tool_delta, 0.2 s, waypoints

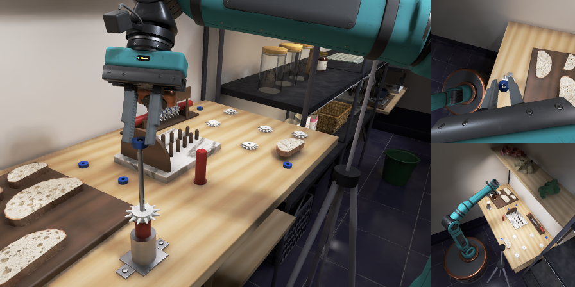R -97 198 440, -5 88 -47, -100 0 10, 21. Base. Camera 430, 3 42 91, 100 -6 0

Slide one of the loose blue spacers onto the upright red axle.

R497500505500500500479 B500500500
